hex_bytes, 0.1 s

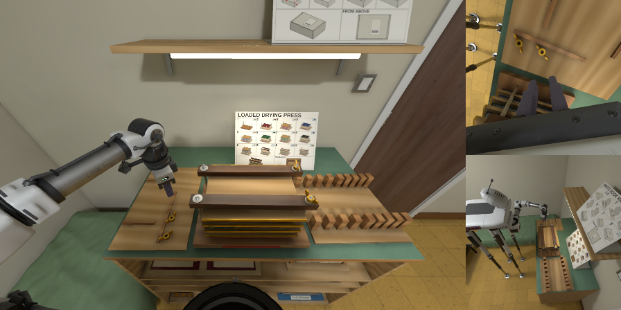R -217 439 353, 0 100 -1, -56 1 83, 20. Base. Head 0 39. Camera 612, 0 63 78, 100 0 0

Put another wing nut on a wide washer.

80781F91780A7FD6BAD0F800800800800800
